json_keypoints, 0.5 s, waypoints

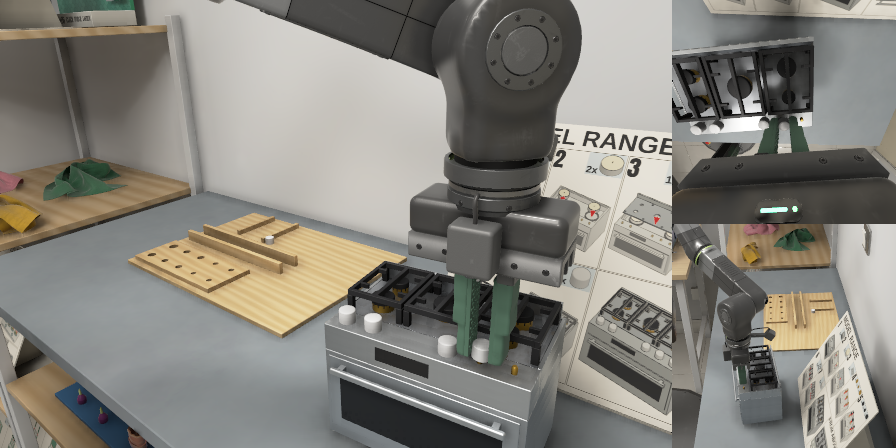R 369 -561 149, 0 0 -100, -6 -100 0, 15. Base. Camera 5 -651 393, 80 49 -36, 51 -86 -4
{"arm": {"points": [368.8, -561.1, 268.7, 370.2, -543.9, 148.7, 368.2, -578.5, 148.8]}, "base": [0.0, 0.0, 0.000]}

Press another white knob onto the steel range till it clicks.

{"arm": {"points": [369.4, -557.7, 286.3, 370.1, -547.6, 166.3, 368.9, -567.6, 166.3]}, "base": [-0.1, 0.0, 0.000]}
